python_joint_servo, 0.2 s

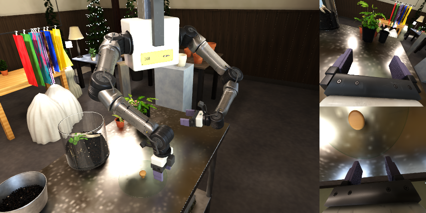R joints 75 29 -105 63 89 -64 0, 624 -242 67, -1 0 -100, -58 81 0, 60. L joints 50 30 -89 82 -35 79 -112, 344 43 101, -75 -65 -9, -66 75 0, 94. Torso joints 519. Base. Camera 1207 -523 711, -80 38 -47, 44 90 -2
right.servo_j([1.316, 0.503, -1.841, 1.094, 1.548, -1.125, 0.006])
right.gripper.move(0.060)
left.servo_j([0.866, 0.522, -1.551, 1.433, -0.612, 1.379, -1.950])
left.gripper.move(0.094)
torso.move(0.519)
base.move(0.000, 0.000, 0.000)

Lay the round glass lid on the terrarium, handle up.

right.servo_j([1.316, 0.504, -1.842, 1.095, 1.548, -1.124, 0.006])
